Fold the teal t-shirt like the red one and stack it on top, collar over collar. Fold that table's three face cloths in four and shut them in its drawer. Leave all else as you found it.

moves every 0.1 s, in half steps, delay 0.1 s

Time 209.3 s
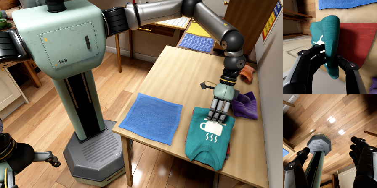C544 R425622298500600500417500444113t500434645i523564647m500564647r477564647e355534316 L582642367480587455536549579003t500510645i523484647m500489648r477484647e560561463

L510526531482500509500
L509526530480500508500
L510528528480500508500
L512528529479500510500
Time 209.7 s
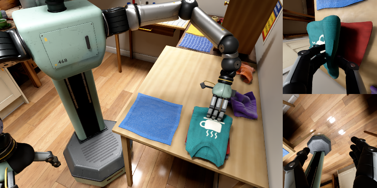C544 R425622299500600500417500444113t500434645i523564647m500564647r477564647e355534316 L585649373474578444532562571003t500510645i523484647m500489648r477484647e559568474

L510528528480500508500
L507522522483500508500
L504514515487500505500
L502506508
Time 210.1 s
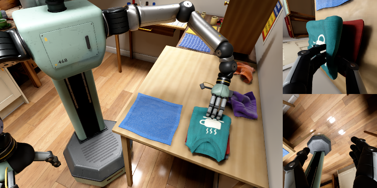C544 R425622299500600500417500444113t500434645i523564647m500564647r477564647e355534316 L587654378470568434528573562003t500510645i523484647m500489648r477484647e558574480

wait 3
L497498501
hold
L496498499
hold
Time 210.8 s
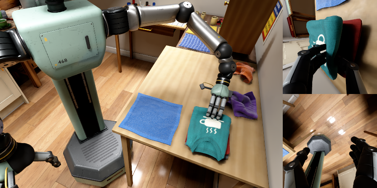C544 R425622299500600500417500444113t500434645i523564647m500564647r477564647e355534316 L587655379469567432528574561003t500510645i523484647m500489648r477484647e558575481

hold
hold
L499498504497500501500
L503500507496500502500
L505500511493500503500
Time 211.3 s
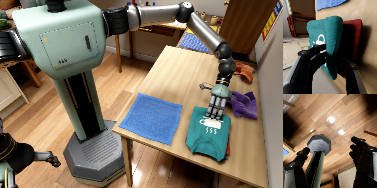C544 R425622298500600500417500444113t500434645i523564647m500564647r477564647e355534316 L587655379469566432528575560003t500510645i523484647m500489648r477484647e558575481

L505500511492500504500
L506500509493498503500
L503500507
L501498503497500501500
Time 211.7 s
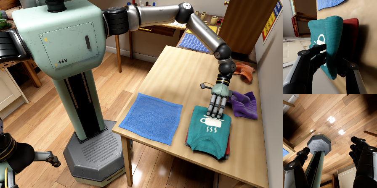C544 R425622299500600500417500444113t500434645i523564647m500564647r477564647e355534316 L588656381468562429526578557003t500510645i523484647m500489648r477484647e557576482

hold
L497498501
hold
hold
L497496501t500507500i500502500m500497498r500502500
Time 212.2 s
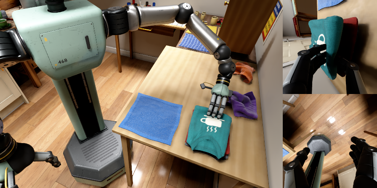C544 R425622299500600500417500444113t500434645i523564647m500564647r477564647e355534316 L589656381468561428525579556003t500510645i523484647m500489648r477484647e557577482

L497494498t500512500i500498500m500492498r500498500
L495492497t500516500i500494500m500488498r500495500
L495492497t500514500i500491500m500487499r500491500
L497492498t500508500i500492500m500492501r500492500
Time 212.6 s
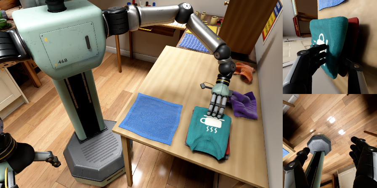C544 R425622299500600500417500444113t500434645i523564647m500564647r477564647e355534316 L588655380468561428525579556023t500521645i523482647m500481646r477482647e557576482

L497492498m500496501
L495492497
hold
L497494498
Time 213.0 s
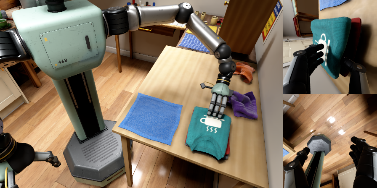C544 R425622299500600500417500444113t500434645i523564647m500564647r477564647e355534316 L588654380468561428525579556034t500527645i523475647m500475647r477475647e557576482

L497492498
L495492497
L497492498
hold
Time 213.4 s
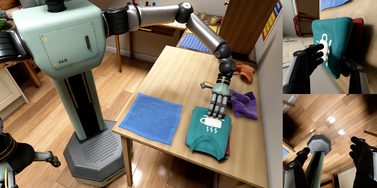C544 R425622299500600500417500444113t500434645i523564647m500564647r477564647e355534316 L588653379468561428525579556034t500527645i523475647m500475647r477475647e557576482

L497496501
hold
L497498501
L499498502
L502500508
L505504518
